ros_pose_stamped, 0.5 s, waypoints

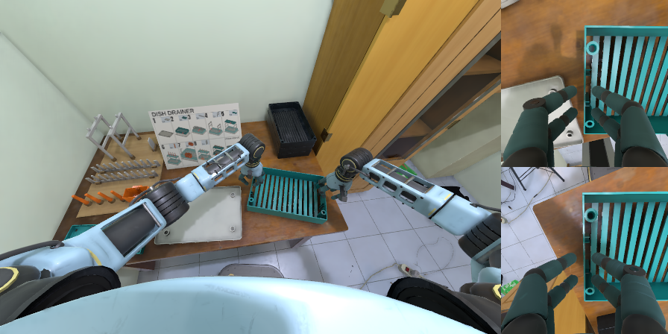R 442 -316 118, 0 0 -100, 16 99 0, 20, tips 19 -18 131, 19 18 131, -19 18 131, -19 -18 131. L 493 7 119, 0 0 -100, -16 -99 0, 20, tips 19 18 131, 19 -18 131, -19 -18 131, -19 18 131. Base. Camera 125 1 755, 57 2 -82, 3 -100 0
right_pose: {position: {x: 0.4423, y: -0.3159, z: 0.1185}, orientation: {x: -0.079, y: -0.997, z: 0.000, w: 0.001}}
right_gripper: {position: 0.0202}
right_thumb: {thumb_x: 0.0186, thumb_y: -0.0185, thumb_z: 0.1307}
right_index: {index_x: 0.0186, index_y: 0.0179, index_z: 0.1309}
right_middle: {middle_x: -0.0186, middle_y: 0.0179, middle_z: 0.1309}
right_ring: {ring_x: -0.0186, ring_y: -0.0178, ring_z: 0.1309}
left_pose: {position: {x: 0.4929, y: 0.0071, z: 0.1187}, orientation: {x: 0.997, y: -0.078, z: 0.001, w: 0.002}}
left_gripper: {position: 0.0196}
left_thumb: {thumb_x: 0.0186, thumb_y: 0.0177, thumb_z: 0.1313}
left_index: {index_x: 0.0186, index_y: -0.0181, index_z: 0.1311}
left_middle: {middle_x: -0.0186, middle_y: -0.0181, middle_z: 0.1311}
left_ring: {ring_x: -0.0186, ring_y: 0.0181, ring_z: 0.1311}
base: {forward: 0.0000, left: 0.0000, turn_left: 0.000}

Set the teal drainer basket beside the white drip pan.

right_pose: {position: {x: 0.4418, y: -0.3164, z: 0.0741}, orientation: {x: -0.077, y: -0.997, z: 0.003, w: 0.001}}
right_gripper: {position: 0.0048}
right_thumb: {thumb_x: 0.0186, thumb_y: -0.0110, thumb_z: 0.1308}
right_index: {index_x: 0.0186, index_y: 0.0091, index_z: 0.1309}
right_middle: {middle_x: -0.0186, middle_y: 0.0091, middle_z: 0.1309}
right_ring: {ring_x: -0.0186, ring_y: -0.0090, ring_z: 0.1309}
left_pose: {position: {x: 0.4932, y: 0.0073, z: 0.0744}, orientation: {x: 0.997, y: -0.075, z: 0.000, w: 0.001}}
left_gripper: {position: 0.0002}
left_thumb: {thumb_x: 0.0186, thumb_y: 0.0062, thumb_z: 0.1313}
left_index: {index_x: 0.0186, index_y: -0.0091, index_z: 0.1311}
left_middle: {middle_x: -0.0186, middle_y: -0.0091, middle_z: 0.1311}
left_ring: {ring_x: -0.0186, ring_y: 0.0091, ring_z: 0.1311}
base: {forward: 0.0000, left: 0.0001, turn_left: 0.000}
